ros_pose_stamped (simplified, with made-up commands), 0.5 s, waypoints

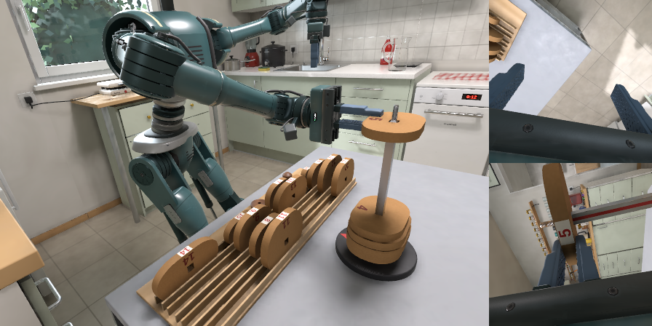R 599 -316 280, 92 -38 0, 0 0 -100, 15. L 463 176 343, 0 0 -100, 0 100 0, 110. Base. Camera 517 -852 433, -29 86 -41, 96 28 -8
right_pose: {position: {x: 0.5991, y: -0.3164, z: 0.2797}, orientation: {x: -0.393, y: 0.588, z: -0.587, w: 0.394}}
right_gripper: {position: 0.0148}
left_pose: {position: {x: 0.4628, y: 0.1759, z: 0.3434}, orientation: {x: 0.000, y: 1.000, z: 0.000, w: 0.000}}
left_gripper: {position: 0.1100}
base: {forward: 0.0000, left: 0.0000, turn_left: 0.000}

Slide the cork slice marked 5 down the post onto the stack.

right_pose: {position: {x: 0.5995, y: -0.3164, z: 0.2043}, orientation: {x: -0.396, y: 0.597, z: -0.580, w: 0.388}}
right_gripper: {position: 0.0564}
left_pose: {position: {x: 0.4629, y: 0.1759, z: 0.3426}, orientation: {x: 0.000, y: 1.000, z: 0.000, w: 0.000}}
base: {forward: -0.0001, left: 0.0000, turn_left: 0.000}
